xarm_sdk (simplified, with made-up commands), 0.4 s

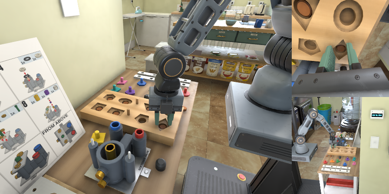R 383 196 54, 0 0 -100, -94 -34 0, 29. Base. Camera 302 573 380, 30 -79 -54, -93 -36 2
arm.set_servo_cartesian([383.2, 196.4, 53.8, 179.8, -0.1, -70.4])
arm.set_gripper_position(265)
base.move(0.0, 0.0, 0.0)

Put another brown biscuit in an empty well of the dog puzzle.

arm.set_servo_cartesian([370.7, 158.2, 86.1, 179.9, -0.1, -73.4])
base.move(0.2, 0.0, 0.0)
